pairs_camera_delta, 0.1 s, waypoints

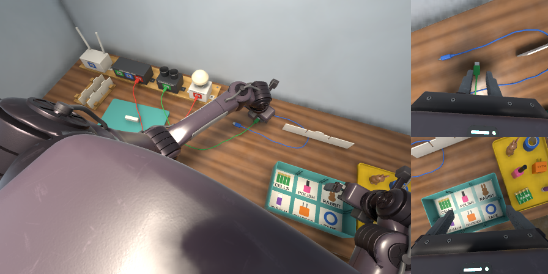R 401 174 563, 19 19 96, 83 50 -26, 110. L 220 -84 829, 25 23 94, 69 64 -34, 27. Base. Head 34 62. Camera 747, 0 -47 -88

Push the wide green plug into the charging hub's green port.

R: position x=+0 y=+0 z=+0 | L: position x=+0 y=-2 z=+9 rotation rx=+0.1 ry=+0.3 rz=+0.0 | base forward=+0 left=+0 turn_left=+0.0 | head pan=-0.1 tilt=+0.0
